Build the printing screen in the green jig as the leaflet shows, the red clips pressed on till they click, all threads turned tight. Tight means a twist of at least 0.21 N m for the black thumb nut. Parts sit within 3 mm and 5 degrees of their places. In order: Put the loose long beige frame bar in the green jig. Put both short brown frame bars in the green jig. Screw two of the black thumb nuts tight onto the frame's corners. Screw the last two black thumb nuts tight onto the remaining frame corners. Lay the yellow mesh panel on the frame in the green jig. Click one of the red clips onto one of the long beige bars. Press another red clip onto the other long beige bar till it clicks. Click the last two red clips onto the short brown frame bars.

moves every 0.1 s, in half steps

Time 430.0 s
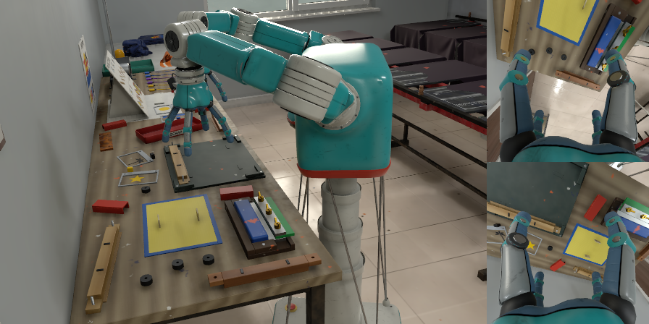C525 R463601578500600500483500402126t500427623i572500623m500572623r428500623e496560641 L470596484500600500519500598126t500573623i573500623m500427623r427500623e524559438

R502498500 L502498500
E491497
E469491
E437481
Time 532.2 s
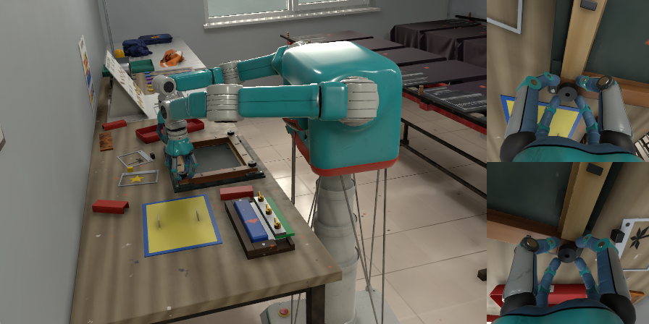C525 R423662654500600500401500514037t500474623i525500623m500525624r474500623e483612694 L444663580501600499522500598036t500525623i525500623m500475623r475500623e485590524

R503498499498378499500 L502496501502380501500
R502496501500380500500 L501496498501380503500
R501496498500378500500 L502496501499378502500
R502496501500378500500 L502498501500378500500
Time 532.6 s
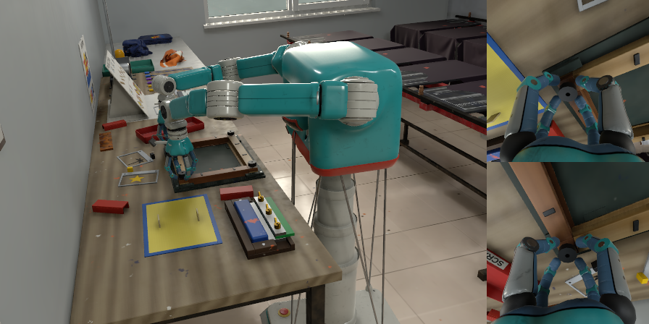C525 R423662654500600500427500431037t500474623i525500623m500525624r474500623e483609694 L444663580501600499438501579036t500525623i525500623m500475623r475500623e485588524

R502498501500378500500 L502496501500380500500
R503496499500378500500 L503496499500378500500
R503496499501380498500 L502496501499380502500
R502496501501378498500 L502498501499380502500
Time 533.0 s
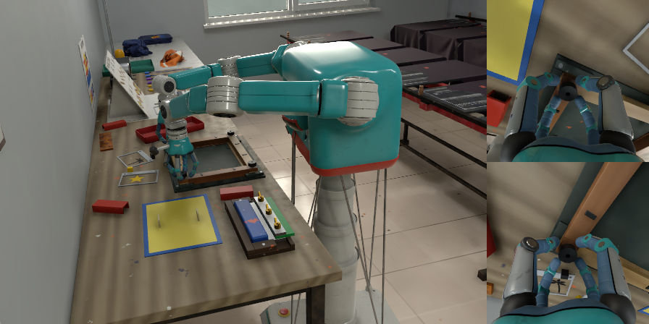C525 R423662654500600501508501400037t500474623i525500623m500525624r474500623e483607695 L444663580501600499400501501036t500525623i525500623m500475623r475500623e485586525

R500498500498380499500 L502498501501380503500
R502498501498378499500 L502496501501378503500
R502496501500378500500 L501496498500378500500e503482511
R502496501500380500500 L502496501500380500500
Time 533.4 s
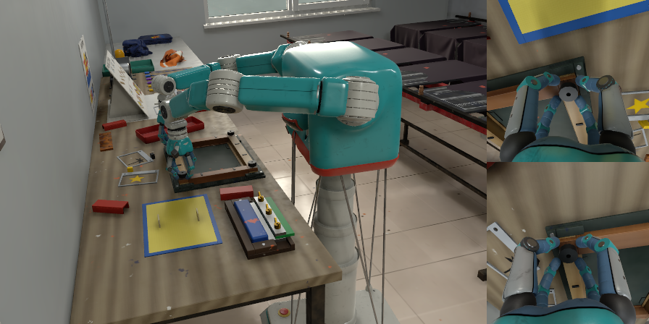C525 R423662654500600500583500445037t500474623i525500623m500525624r474500623e483606695 L444663580501600499437500422036t500525623i525500623m500475623r475500623e485584527

R502496501500380500500 L502496501502380501500
R503498499500378500500e499488502 L502498501502378501500
R501496498498378499500 L502496501500378500500
R500496500498384499500 L502496501500384500500
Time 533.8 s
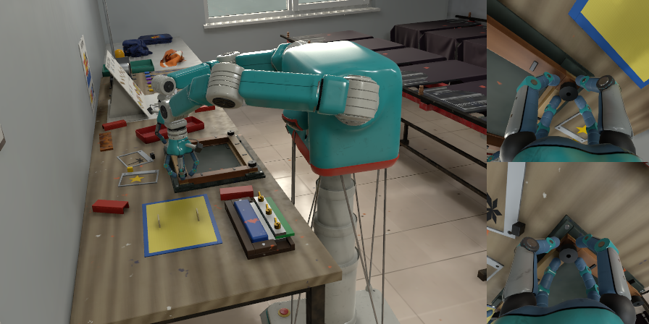C525 R423662654501600500595499530037t500474623i525500623m500525624r474500623e482604695 L444662580501600500522500402036t500525623i525500623m500475623r475500623e486580529

R502498501500424500500 L502496501499424502500
R503496499500470500500 L503498499500472500500
R503496499
L501496498500500500500
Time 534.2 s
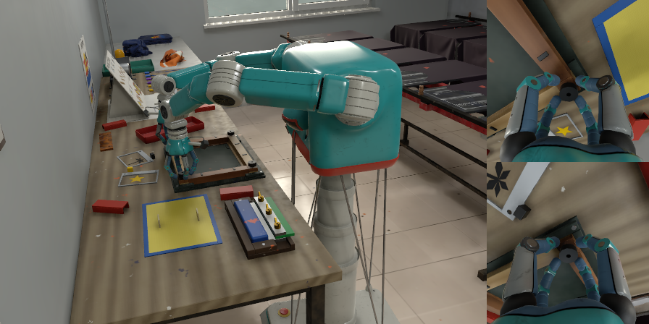C525 R423662654501600500585499552037t500474623i525500623m500525624r474500623e482604695 L444663580501600500543499410036t500525623i525500623m500475623r475500623e487579530

hold
Rt500503500i496500500m500496500r504500500 Lt500498501i497500500m500504500r503500500
R502494501t500504500i495500500m500494500r506500500 L500494500t500496501i495500500m500505500r505500500
R502490501499502502500t500504501i495500500m500494500 L499490502501502503500t500496500m500505500r505500500
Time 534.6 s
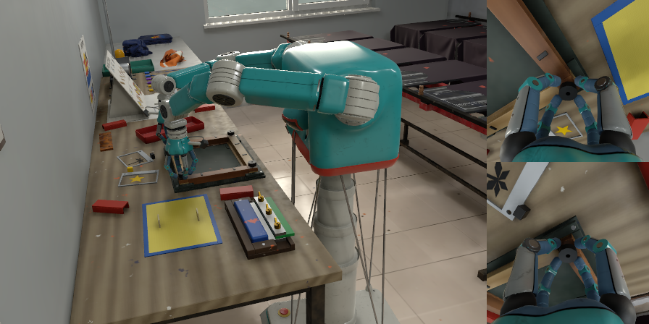C525 R423662654501600500586499552032t500477623i523500623m500522624r477500623e482604695 L444662580501600500543499410032t500523623i523500623m500477623r477500623e487579530

Rt500504501i495500500m500494500r506500500 L499490502t500494500i495500500m500506500r505500500
R502494501t500505500i495500500m500494499r506500500 Lt500494500i495500500m500506500r505500500
R500496500500502500500t500506500i494500500m500499499r506500500 L502496501500502500500t500500499i495500500m500506500r505500500
R500496500500504500500t500503499i498500499m500497499r503500499 L502496501500504500500t500497499i498500499m500502499r502500499
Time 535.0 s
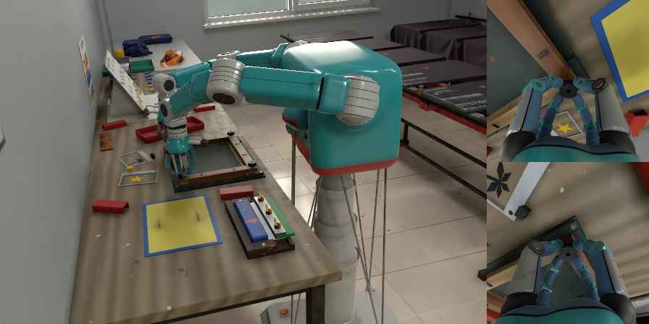C525 R423661654500600500586500550025t500482624i519500624m500520624r481500625e483603695 L443661580500600500542500409025t500521624i519500624m500482624r481500624e487578530

R502496501500520500500t500506497i490500495m500488495r511500495 L502498501500520500500t500491496i491500495m500510495r510500495
R502498501500542500500t500512493i482500490m500478489r520500489 L502498501500542500500t500485494i483500491m500517491r517500491
R503496499500576500500t500516491i476500486m500473485r525500485 L503496499498576499500
R503496499502604501500 L503496499498604499500
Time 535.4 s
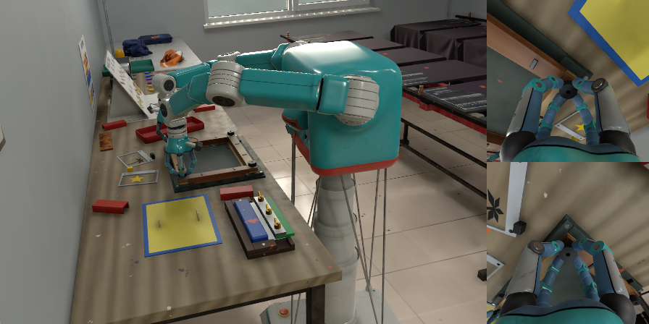C525 R423661654500600500599500511021t500483623i517500623m500518623r483500623e483604695 L443661580500600500501500400021t500518623i518500623m500483623r482500623e486579529

R503496499502618501500m500476486 L502498501498616499500t500488494
R501496498499622502500e500502500 L502498501500620500500
R500496500499620502500 L502498501500620500500
R503496499500622500500 L503496499500622500500t500487494i484500492m500517491r516500492
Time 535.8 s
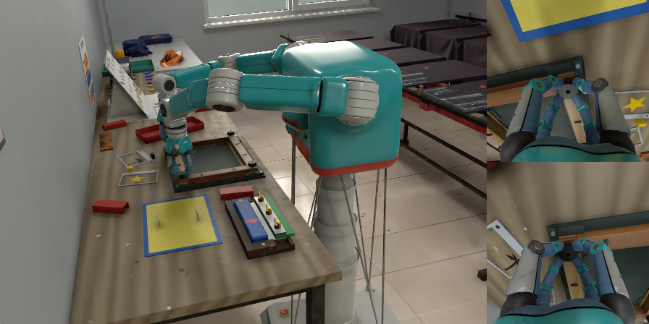C525 R423661654500600500578500438021t500483623i517500623m500518623r483500623e483605695 L443661580500600500431500428021t500518623i518500623m500483623r483500623e485583527

R503496499500620500500 L502498501498620499500t500486493i482500491m500518490r518500491
R502496501500620500500 L502498501497622501500m500519490
R500496500499620502500 L502498501499622502500t500485492i481500490m500520489r519500490
R501496498499622502500e500502500 L500498500500620500500t500484491i479500488m500522487r521500488
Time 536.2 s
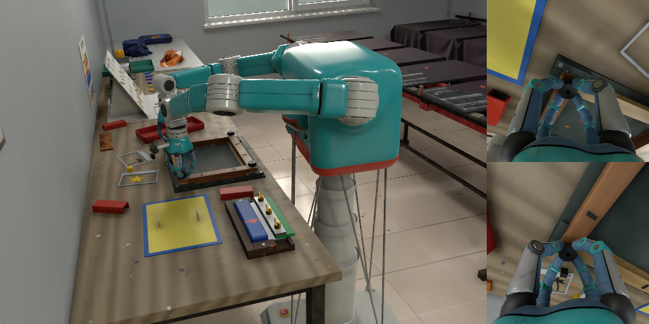C525 R423661654500600500489500401021t500483623i517500623m500517623r483500623e483607695 L443661580500600500402500521021t500518623i518500623m500484623r483500623e485585525

R503496499500622500500 L502498501498620499500t500483491i478500488
R502496501500622500500 L502498501498622499500
R502496501500620500500 L502498501500622500500t500484492
R503496499500622500500 L502498501500622500500
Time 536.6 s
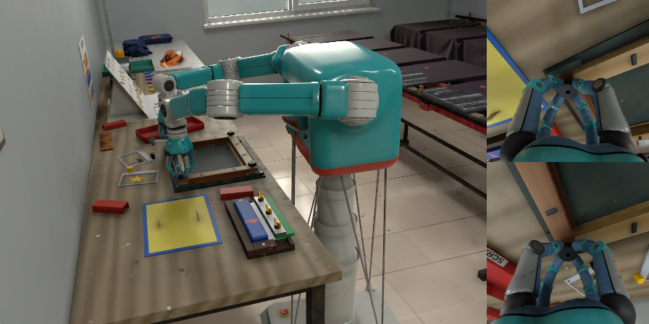C525 R423661654500600500415500447021t500483623i517500623m500517623r483500623e483609695 L443661580500600500455500589021t500518623i518500623m500484623r483500622e485588524

R500496500500622500500 L501498503498622499500
R500496500499622502500 L501498503498620499500
R502496501499622502500e500504500 L501498503500620500500
R502496501500620500500 L502498501500620500500
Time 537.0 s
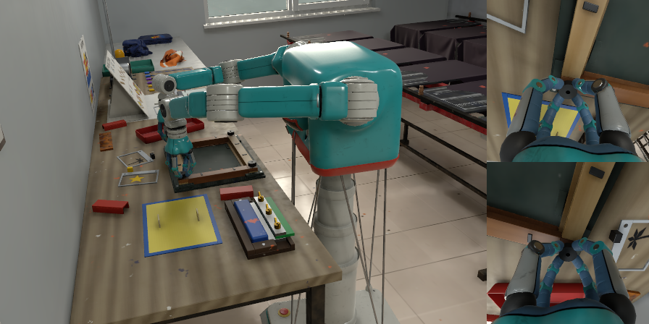C525 R423661654500600500406500533021t500483623i517500623m500517623r483500623e484611694 L443661580500600500541500591021t500518623i517500622m500484623r483500623e485590523

R502496501500622500500 L504498502498622499500
R502496501500622500500 L503498504498622499500
R502496501500620500500 L504498502498620499500t500486493i482500490m500519489r518500490
R502496501500620500500 L504498502500620500500t500485492i480500489m500521487r520500489
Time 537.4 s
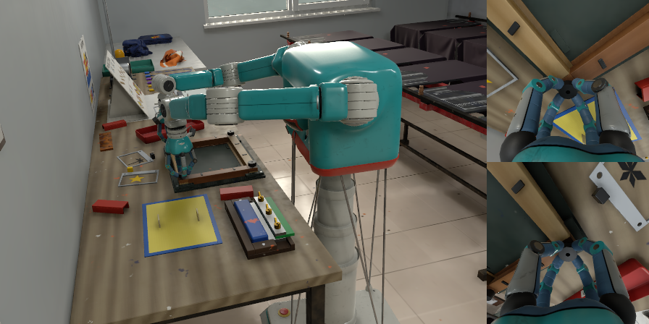C525 R423661654500600500467500595021t500483623i517500623m500517623r483500623e484613693 L443661580500600500597500524021t500518623i517500622m500484623r483500623e484591523

R502496501499622502500 L504498502498622499500t500484492i479500488m500522487r521500488
R502496501501620503500e502512496 L502498501498622499500
R502496501500622500500 L502498501498622499500
R502496501500616500500 L502498501500614500500
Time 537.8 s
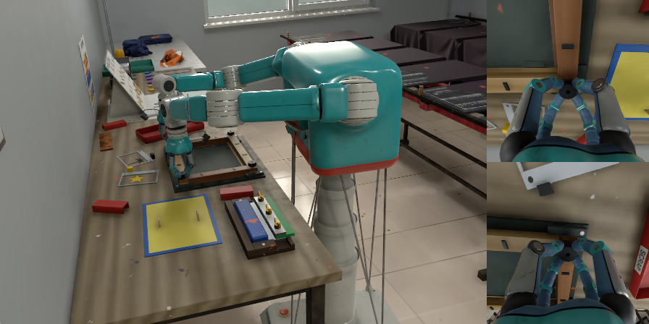C525 R423661654500600500544500590021t500483623i517500623m500517623r483500623e484617692 L443661580500600500586500448021t500518623i517500622m500484623r483500623e484592522

R502496501500576500500 L502498501500576500500
R502496501500530500500 L503498499500532500500
hold
hold
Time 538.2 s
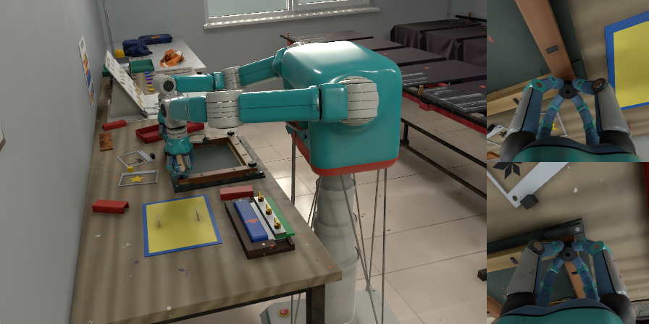C525 R423662654500600500571500570021t500483623i517500623m500517623r483500623e484618692 L443662580500600500563500422021t500518623i517500622m500484623r483500623e484593522

R502496501500496500500t500512494i482501491m500480490r519501490 L502498501500496500500t500487493i483500491m500518490r517500491
R502496501500490500500t500505498i493500497m500492497r508500497 L502498501500488500500t500495498i493500497m500507497r507500497
R502496501500476500500t500499500i501500500m500501500r499500500 L503498499500474500500t500501500i501500500m500499500r499500500
R502496501500456500500t500498500i502500500m500502500r498500500 L503498499500456500500t500502500i502500500m500498500r498500500
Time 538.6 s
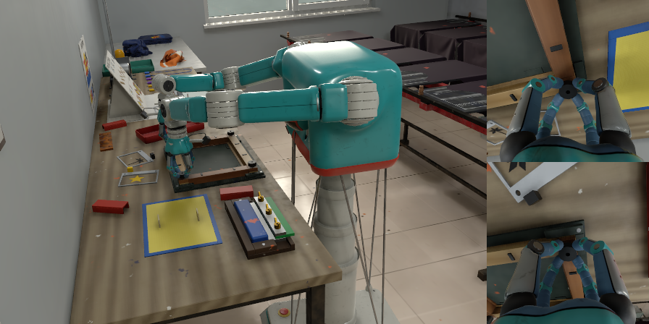C525 R423661654500600500561500579024t500481623i519500623m500519624r481500624e484618692 L443661580500600500573500432024t500519623i519500623m500482623r481500623e484593522

R502496501500424500500t500497500i503500500m500503500r497500500 L502498501500424500500t500503500i503500500m500497500r497500500
R503496499500394500500t500497500i504500500m500504500r497500500 L502498501501396503500t500504500i504500500m500497500r496500500
R503498499500380500500t500495500i505500500m500506500r495500500 L502496501501382503500t500505500i505500500m500494500r495500500
R503498499500378500500i504500500 L501496498502378501500
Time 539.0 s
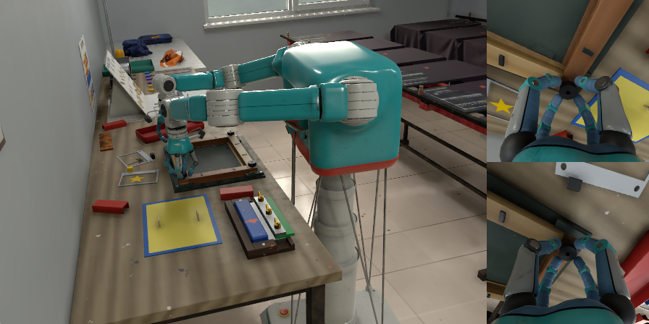C525 R423661654500600500489500599033t500477623i523500623m500523624r477500624e484616693 L443662580500600500600500501033t500524623i523500623m500478623r477500623e484592522

R503496499500380500500i503500500 L500496500502378501500r497500500
R500496500500378500500 L500496500502378501500
R500496500500378500500 L502496501502378501500e500488504
R502496501500378500500 L503496499500378500500
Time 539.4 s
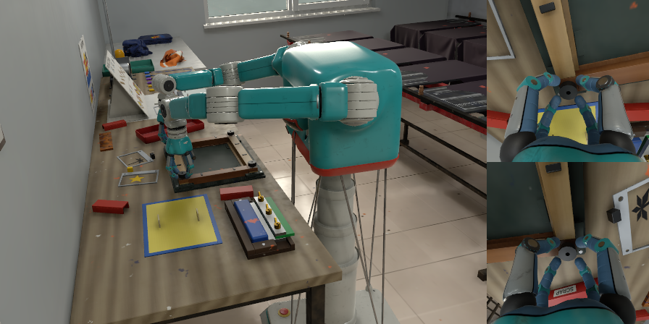C525 R423661654500600500415500553037t500475623i525500623m500525624r475500624e484613694 L443662580500600500560500580036t500525623i524500623m500475623r475500623e485591523

R502496501500380500500 L502496501502380501500
R503496499500380500500e498484504 L502496501502380501500
R503498499500378500500 L503496499502378501500
R502498501500378500500 L502496501500378500500
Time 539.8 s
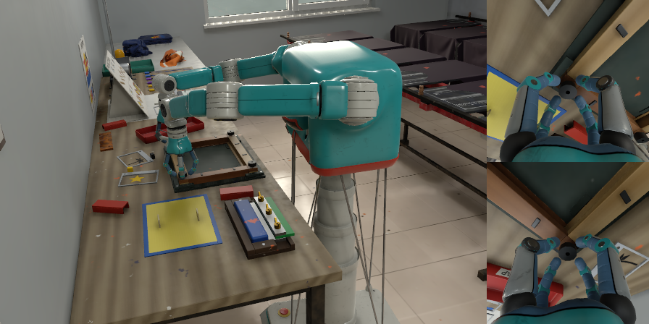C525 R423661654499600500403499478037t500475623i525500623m500525624r475500624e484610695 L443661580500600500486500599036t500525623i525500623m500475623r475500623e485589523

R502498501501380498500 L502498501500380500500
R500496500501378498500 L502498501502380501500
R501496498500378500500 L501496498501378503500
R503496499500378500500 L501496498500378500500
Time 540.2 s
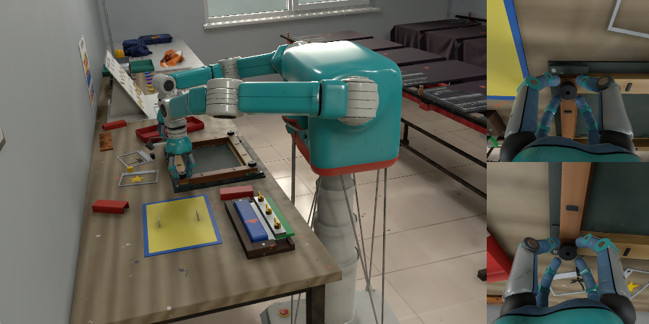C525 R423661654500600500467500405037t500475623i525500623m500525624r475500624e483608695 L443661580500600500409500541036t500525623i525500623m500475623r475500623e485587524

R502496501500380500500 L504496502502380501500
R502496501500380500500 L502496501502380501500e501486507
R502496501500380500500 L502496501502380501500
R502496501500380500500e497488501 L502496501500380500500
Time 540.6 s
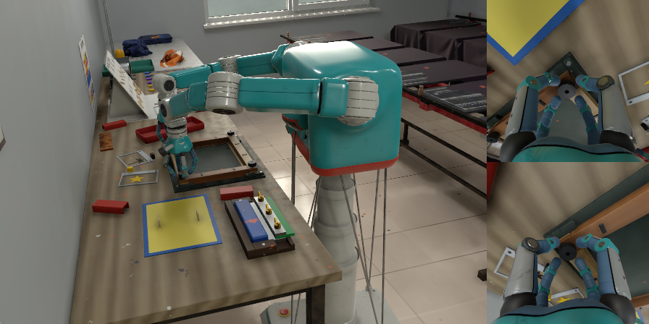C525 R423661654500600500543500410037t500475623i525500623m500525624r475500624e483607695 L443661580500600500406500465037t500525623i525500623m500475623r475500623e485584525

R502496501500380500500 L503496499500378500500
R503498499500380500500 L500496500502380501500
R503498499500378500500 L502498501502380501500
R503496499500378500500 L502496501500380500500
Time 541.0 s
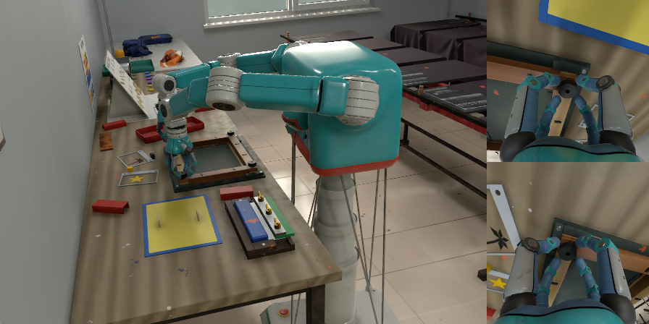C525 R423661654500600500599500489037t500475623i525500623m500525624r475500624e483605695 L443661580500600500480500402037t500525623i525500623m500475623r475500623e486582527

R502496501500378500500 L502494501500378500500
R502496501500386500500 L502496501502386501500
R500496500500430500500 L503498499502430501500
R501496498500474500500 L503498499500474500500
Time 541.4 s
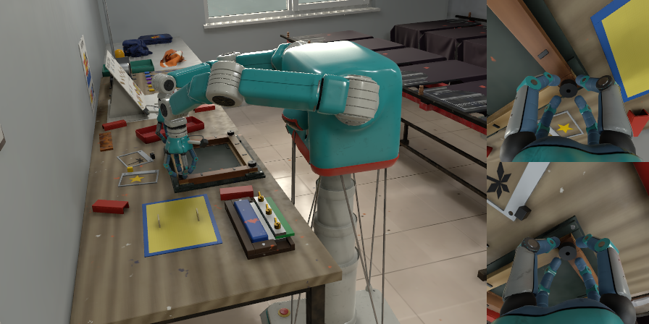C525 R423661654500600500586500552037t500475623i525500623m500525624r475500624e483604695 L443661580500600500543500410037t500525623i525500623m500475623r475500623e486579529

R503498499
hold
L502496501
hold
Rt500505500i495500500m500494499r506500499 Lt500495500i496500500m500505500r504500500
R499496502 L503498499
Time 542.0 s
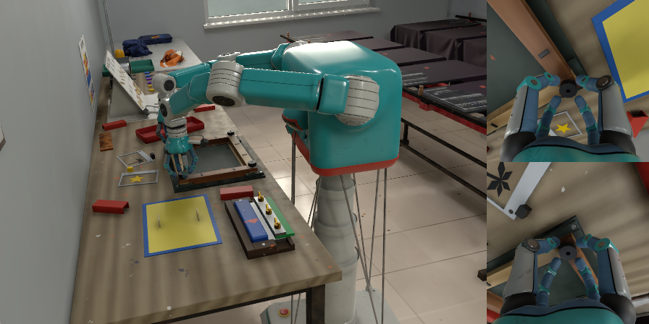C525 R423661654500600500585500552035t500476623i524500623m500525624r476500624e483604695 L443661580500600500544500410035t500524623i524500623m500476623r476500623e486579529

R499496502499502502500t500505500i495500500m500494500r506500500 L504498500502502501500t500495500i496500500m500505500r505500500
Rt500505500i495500500m500495500r505500500 Lt500495500i496500500m500505500r505500500
R502498501500502500500t500505500i495500500m500495500r505500500 L502496501500502500500t500495500i496500500m500505500r505500500
Rt500505500i495500500m500500499r500500499 Lt500500499i496500500m500505500r502500500
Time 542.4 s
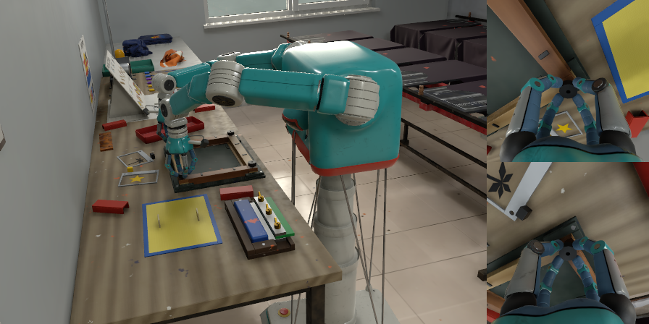C525 R423661654499600500586501551025t500482623i519500623m500520624r481500624e483604695 L444661580500600500543500410025t500519624i520500623m500481623r480500623e486579529

R500498500500514500500t500502499i498500499m500497499r503500499 L502498501500512500500t500500499i496500500m500501499r500500499
R502498501500534500500t500507496i490500495m500488495r512500495e496496498 L502498501500532500500t500494497i496500498m500506497r506500497
R502498501500562500500t500511494i484500491m500480491r519500491 L503498499500562500500t500487495i488500494m500513493r515500493
R502498501500592500500t500511494 L501498498499594502500t500485494i486500492m500516492r518500492
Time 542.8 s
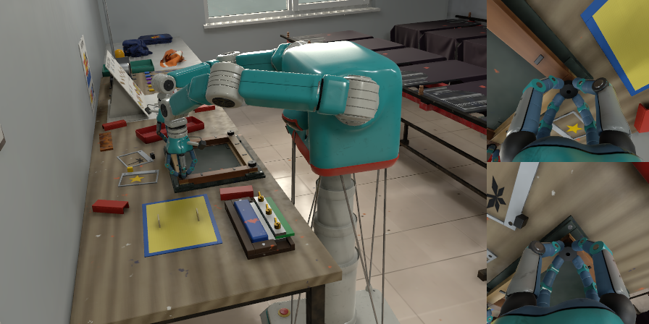C525 R422661654500600500596500528021t500484623i517500623m500518623r482500623e482604695 L444661580500600500520500402022t500518623i517500622m500483623r481500623e486580528

R502496501500614500500 L502498501497614501500m500516492
R500496500500622500500 L502498501497622501500t500488494
R500498500500622500500 L502498501498622499500
R501496498500620500500t500511495i484500492m500481491r518500491e502502501 L502498501500622500500t500486493i484500492m500518491r518500491
